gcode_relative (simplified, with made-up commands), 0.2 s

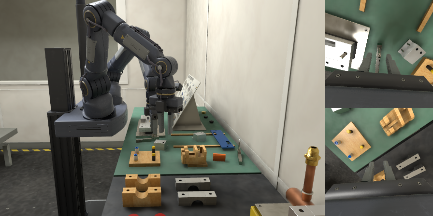R 366 -505 159, 0 0 -100, 86 -51 0, 23. L 326 -197 57, 0 0 -100, 21 -98 0, 37. Base. Camera 317 -1365 449, 4 97 -24, 100 -4 0

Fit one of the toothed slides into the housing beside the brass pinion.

T2 G91 G1 X0.0 Y-0.2 Z-18.5
